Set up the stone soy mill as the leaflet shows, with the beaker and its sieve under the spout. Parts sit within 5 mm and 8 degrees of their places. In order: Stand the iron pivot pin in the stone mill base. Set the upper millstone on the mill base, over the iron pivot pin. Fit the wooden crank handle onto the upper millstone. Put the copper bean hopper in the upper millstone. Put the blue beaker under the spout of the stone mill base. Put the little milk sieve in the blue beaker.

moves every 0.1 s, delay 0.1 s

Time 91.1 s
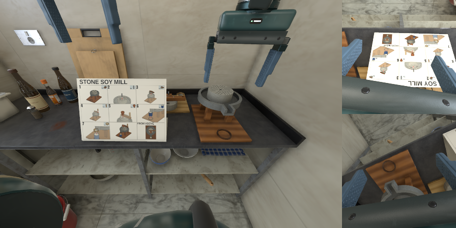C537 R536521317500600501402499522110e586479263 L459500317500600500402500521110e406473270 E512537

hold
R500499500 L500499500
R500495500e500495500 L500495500e500495500
R500489500e500489500 L500489500e500489500
R500484500e500483500 L500485500e500484500
R500480500e500481500 L500481500e500481500
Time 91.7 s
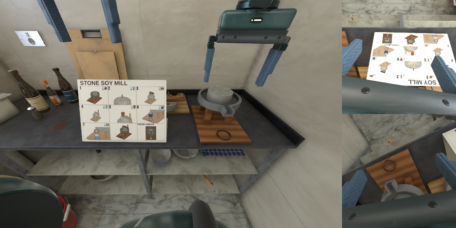C537 R536520317500600500402499522110e586479263 L459500317500600500402500521110e406473270 E512537

R500476500e499479500 L500476500e501479500
R500475500e499479500 L500475500e502478500
R500477500e499479500 L500477500e501479500
R500479500e500480500 L500479500e501479500
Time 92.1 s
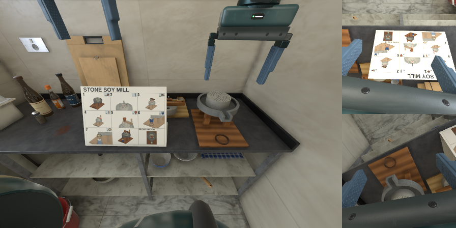C537 R536519317500600500402499522110e586479263 L459498317500600500402500521110e407473270 E512537

R500482500e500480500 L500481500e500480500
R500481500e500480500 L500481500e500480500
R500479500e500480500 L500479500e500480500
R500480500e500480500 L500480500e500480500
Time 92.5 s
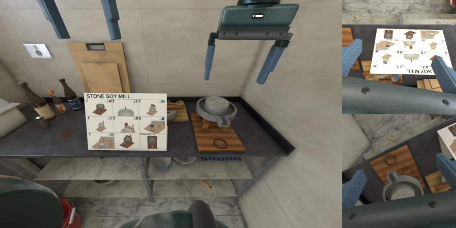C537 R536519317500600500402500522110e586479263 L459498317500600500402500521110e407473270 E512537

R500480500e500480500 L500480500e500480500
R500481500e500480500 L500481500e499480500
R500480500e500480500 L500480500e500480500
R500481500e500480500 L500481500e500480500
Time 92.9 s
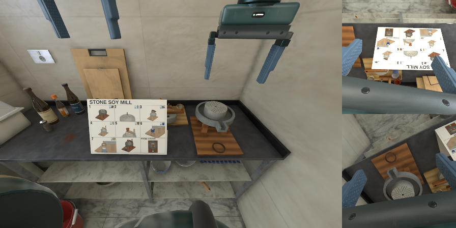C537 R536519317500600500402499522110e586479263 L459498317500600500402500521110e407473270 E512537

R500481500e500481500 L500481500e500481500
R500480500e500480500 L500480500e500480500
R500480500e500480500 L500480500e500480500
R500481500e501480500 L500481500e499480500
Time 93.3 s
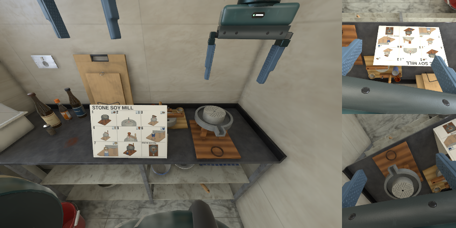C537 R536519317500600500402499522110e586479263 L459498317500600500402500521110e407473270 E512537

R500481500e500480500 L500481500e499480500
R500480500e500480500 L500480500e500480500
R500481500e500481500 L500481500e500481500
R500482500e500481500 L500482500e499481500
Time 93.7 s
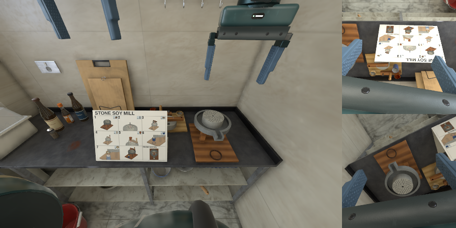C537 R536519317500600500402500522110e586479263 L459498317500600500402500521110e407473270 E512537

R500485500e501481500 L500485500e498481500
R500490500e502485501 L500490500e497486500
R500496500 L500496500
hold
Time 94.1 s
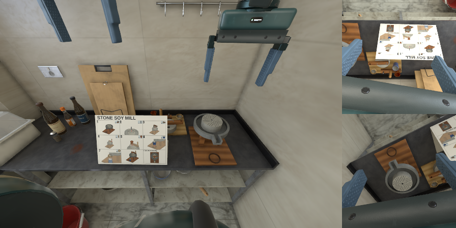C537 R536521317500600501402500522110e586479263 L459500317500600500402500521110e406473270 E512537

hold
hold
hold
B501501495
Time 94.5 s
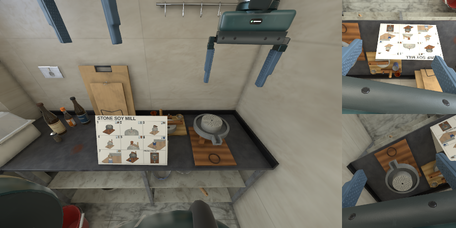C537 R536521317500600500402499522110e586479263 L459500317500600500402500521110e406473270 E512537

B504504485
B508508472
B512511460
B515513450
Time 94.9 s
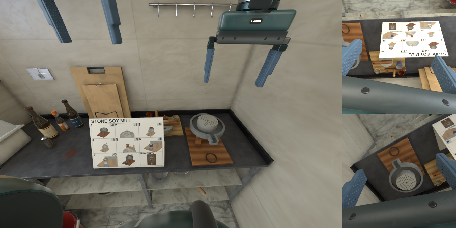C537 R536521317500600501402499522110e586479264 L459500317500600500402500521110e406473268 E512537

B517515441
B519517434
B520518429
B521518426
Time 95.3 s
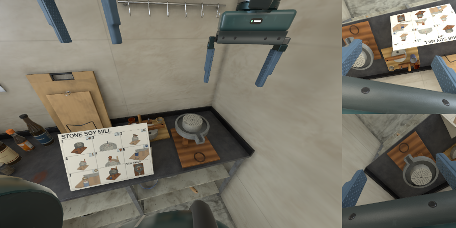C537 R536521317500600501402499522110e586479264 L459500317500600500402500521110e406473266 E512537

B522519424
B523519424
B521518429
B519516435
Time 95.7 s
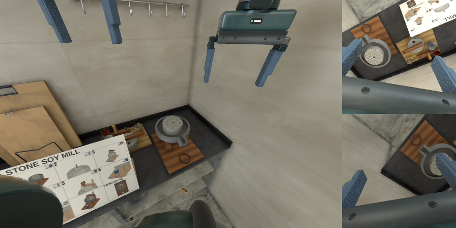C537 R536521317499600501402499522110e586479264 L459500317500600500402500521110e406473266 E512537

B516515442
B514513451
B511510462
B508507473
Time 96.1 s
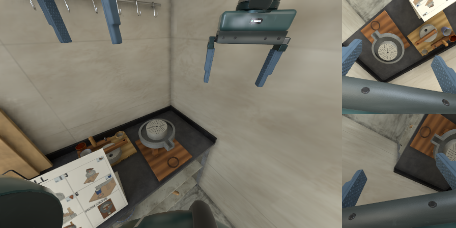C537 R536521317499600500402499522110e586479263 L459500317500600500402500521110e406473268 E512537

B504504485
hold
hold
hold
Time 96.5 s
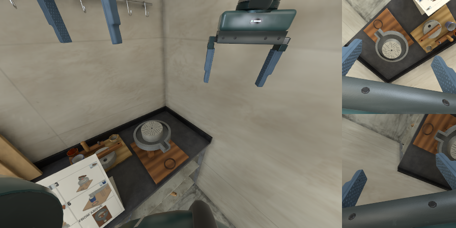C537 R536521317500600500402499522110e586479263 L459500317500600500402500521110e406473270 E512537

hold
hold
E507502
E530509
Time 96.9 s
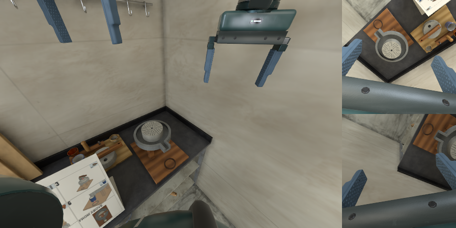C537 R536521317500600500402499522110e586479263 L459500317500600500402500522110e406473270 E513537

E561519
E586527
E592529
E575524
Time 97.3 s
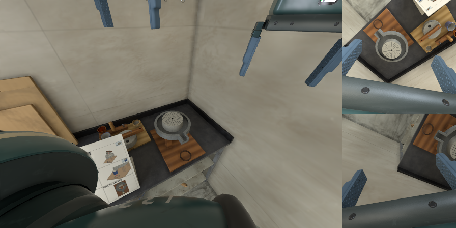C541 R558519305500600501411500546110e592477240 L483498325500600500411500546110e420471293 E527541

hold
hold
hold
hold
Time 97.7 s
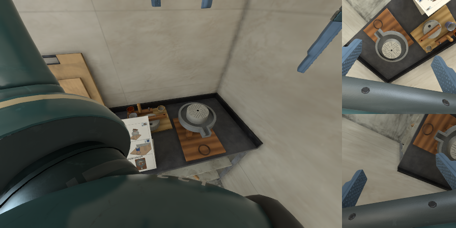C545 R572517293500600501423500563110e593476222 L503497327500600500422500563110e435470309 E539545

hold
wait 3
L499500501500499500500
L496499504500498499500
L493498508501497498500
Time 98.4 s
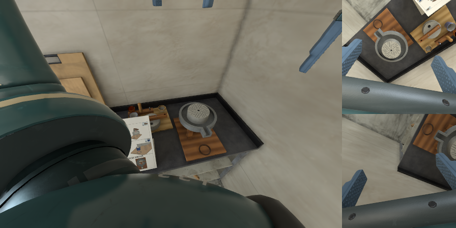C545 R572517293500600501423499564110e593476222 L503497328501600500422500563110e435470309 E539545

L490498511501495498500e491501497
L486498514501493497500e488501495
L483498517501492496500e485504495
L479499520501490495500e482506495
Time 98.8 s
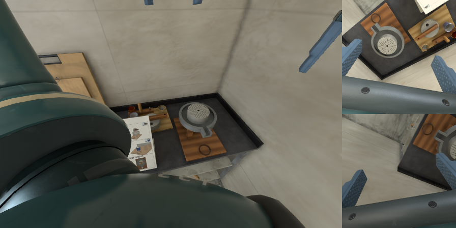C545 R572517293500600501423499564110e593476222 L498496333505600502417503556110e431471309 E539545

L475499522501489495500e480507495
L471500523500488494500e479508495
L468502525500487494500e477511495
L465505527500486493500e476513495
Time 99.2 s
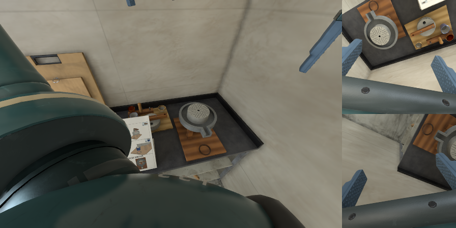C545 R572517293500600501423499564110e593476222 L487496343513599504409511540110e423474306 E539545

L461508528499485493500e474515495
L459512527498485492500e474518495
L458516526498485492500e474520496
L457522526497485493500e475523497
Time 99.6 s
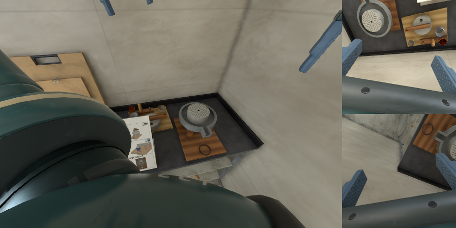C545 R572517293500600501423499564110e593476222 L469500355524597506404522519110e412481304 E539545

L458527526496486493500e476525498
L459533525495487492500e478528500
L462538523494488493500e480530501
L467544520494488494500e482532503
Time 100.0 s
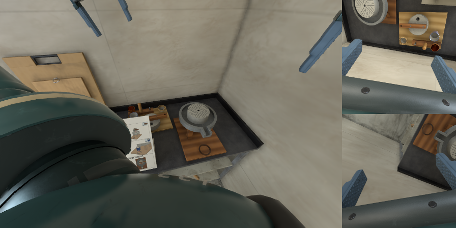C545 R572517293500600501423499564110e593476222 L451512366535594505406535497110e401492304 E539545

L472548519493489494500
L477551519493489496500
L482554519494489498500e491533508
L489556518494490500500e494536511
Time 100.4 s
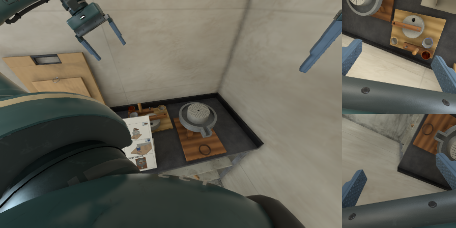C545 R572517293500600501423499564110e593476222 L438534375541591502412541477110e394507306 E539545

L497557517494492501500e499534514
L503556516495494503500e503532516
L510552514496495504500e506530518
L515548513496497504500e509524518
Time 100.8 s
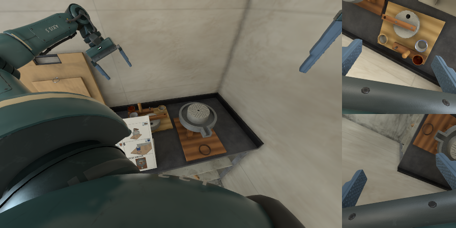C545 R572517293500600501423499564110e593476222 L438559382540592499415537463110e393522312 E539545

L519544512497499505500e511519519
L522540512499500507500e515516519
L524534512501502507500
L524528511502503508500
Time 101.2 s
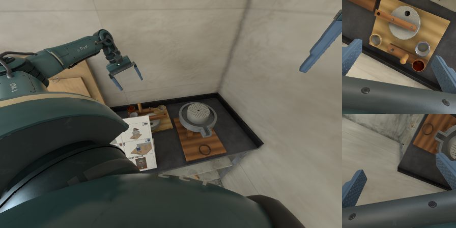C545 R572517293500600501423500564110e593476222 L446577388532595497412529461110e398531320 E539545

Re501500500 L524523511502503508500e519506519
L524518512504503508500e518501517
Re500500500 L524515515506503510500e521497518
L521511514506504510500e519497516
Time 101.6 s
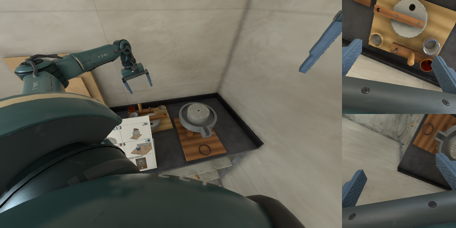C545 R572517293500600501423500564110e593476222 L457587393521598499408519466110e406535328 E539545

Re500500499 L516505513506503508500e516495512
L514503512506503508500e516494511
Re500500500 L512500512507503508500e514492510
L510499511506503507500e513493508
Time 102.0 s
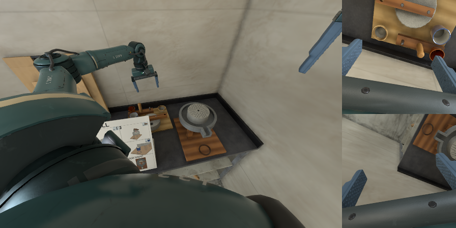C545 R572518293500600501423500564110e593476222 L464590399508599507404510472110e414533334 E539545

L508497511506502506500e511493506
L506496510506502505500e509493505
L505496508505502505500e508493504
L504496507504501504500e507493503
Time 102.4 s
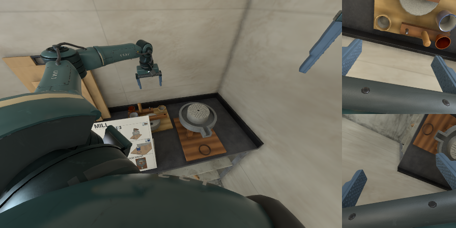C545 R572517293500600501423500564110e593476222 L467588403499599516403503476110e419529337 E539545

L503496506503501503500
L501497503502501502500
L501499501
hold
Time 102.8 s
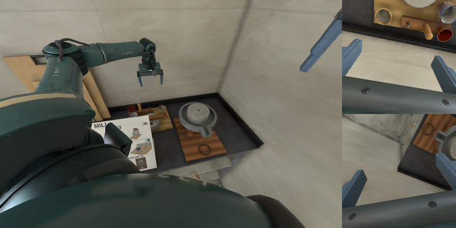C545 R572517293500600501423500564110e593476222 L468587405495598520403500478110e421527338 E539545

hold
hold
L498506502
L495514504500500500483
L493526507
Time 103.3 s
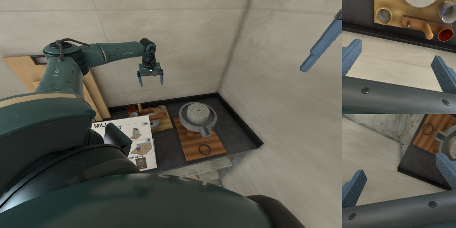C545 R572517293500600501423499564110e593476222 L468587406495598520403500478110e422527338 E539545

L490538510500500500460
L489548512500500500460
L488553513500500499460
L488555513501500499460e515517507
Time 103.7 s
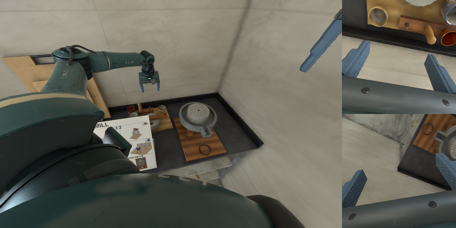C545 R572517293500600501423499564110e593476222 L464603410495598520403500477082e424531340 E539545

L488553512501500500465e519517507
L490546510
L492536508
L495525505
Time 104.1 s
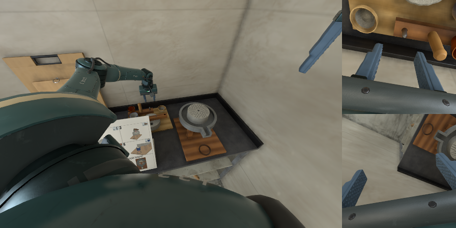C545 R572518293500600501423499564110e593476222 L459626415495598520403500477046e432540343 E539545

L497516503
L499508502
L499504500
L500501500
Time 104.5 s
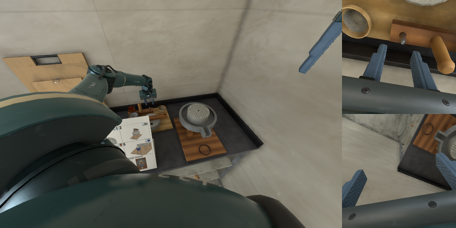C545 R572518293500600501423499564110e593476222 L457634416495598521403500477038e436545343 E539545

hold
hold
L498507501500500499495
L497515501500500499492
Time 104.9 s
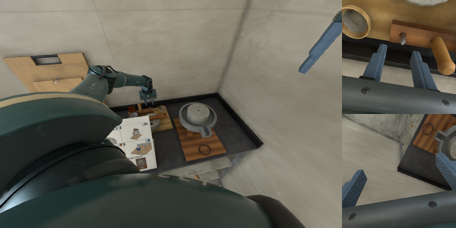C545 R572518293500600501423499564110e593476222 L457635416496598521403500477038e436545343 E539545

L497521501
L497522501500499500500
L499521501
L500516500
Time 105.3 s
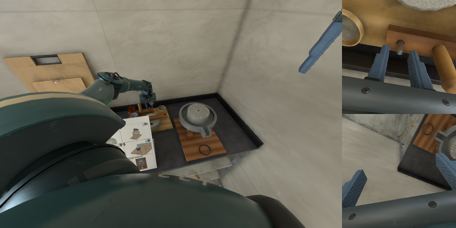C545 R572518293500600501423499564110e593476222 L455644417496598521403501477030e440551343 E539545

L500509500
hold
hold
L500499500500500500470
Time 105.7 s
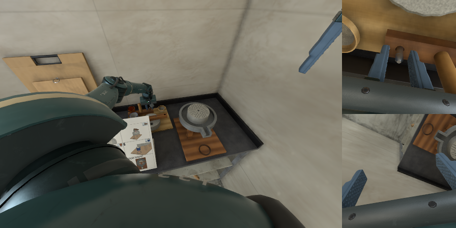C545 R572518293500600501423499564110e593476222 L455647417496598521403501477030e443555343 E539545

hold
hold
hold
hold
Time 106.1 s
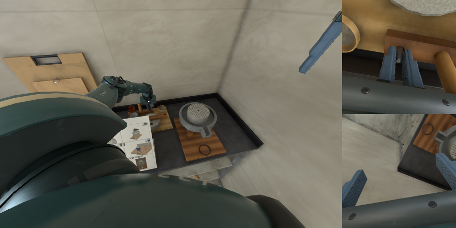C545 R572518293500600501423499564110e593476222 L455647417496598521403501477011e443555343 E539545

hold
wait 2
L500493500
L500485500
L500476500
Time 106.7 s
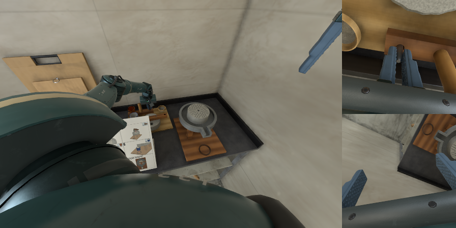C545 R572518293500600501423500564110e593476222 L455645417496598521403501477010e442554343 E539545

L504471498
L517469491
L531471483
L541470479
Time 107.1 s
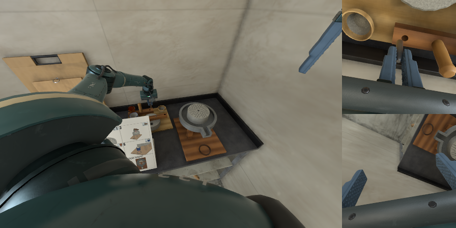C545 R572518293500600501423500564110e593476222 L461633414496598521403501477010e435545343 E539545

L545469478
L546470477e505482503
L547471476e510483504
L548471475e514486505
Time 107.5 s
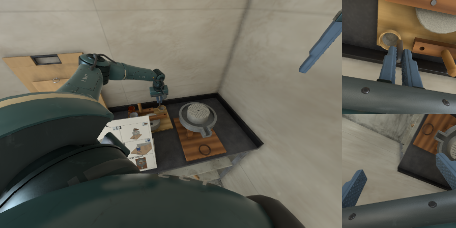C545 R572517293500600501423500564110e593476222 L480620405496598521403501477010e434536344 E539545

L549472475500500500500e519488505
L549473475e522488505
L549474475
L550474475
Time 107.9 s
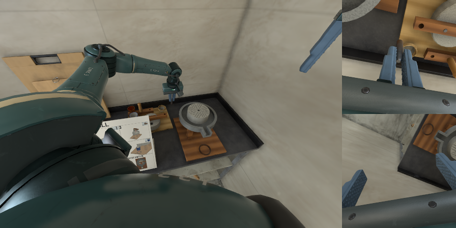C545 R572517293500600501423500564110e593476222 L502607394496598521403501477010e442530346 E539545

L549477475500500500500
L551479474
L550483474
L546490477
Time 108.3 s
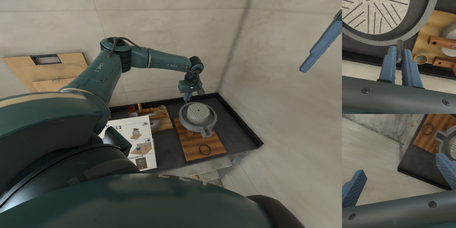C545 R572517293500600501423500564110e593476222 L524598383496598520403501477010e455526347 E539545

L538499481e534497497
L525507488
L513510494
L504509498
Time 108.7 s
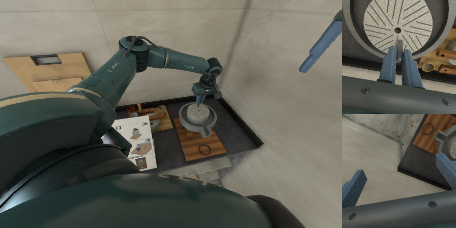C545 R572517293500600501423499564110e593476222 L538598376496598520403501477010e469525346 E539545

L501505499
L500502500
hold
hold
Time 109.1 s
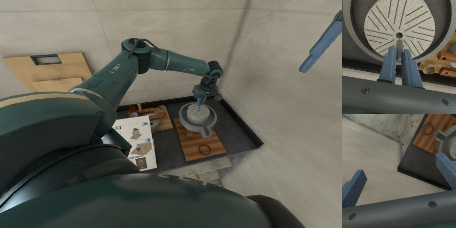C545 R572517293500600501423500564110e593476222 L539600375496598520403501477010e471527346 E539545

L501505499
L502510499
L502512499
L501512500
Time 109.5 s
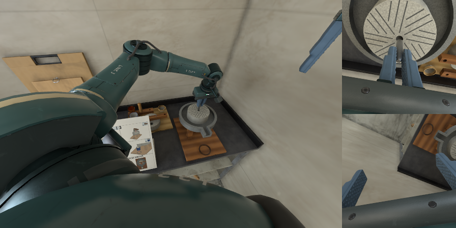C545 R572517293500600501423499564110e593476222 L539603375496598520403501477010e472528346 E539545

L500513500
L500514500
L500513500
L500512500
